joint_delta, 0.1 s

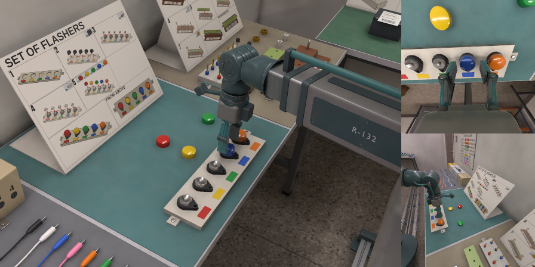R joints 17 84 27 26 0 -84 -16, 540 -146 53, 0 0 -100, 0 -100 0, 50. Torso joints 623. Camera 213 649 771, 35 -69 -63, -86 -50 6

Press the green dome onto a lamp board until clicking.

R519515518518500484481500
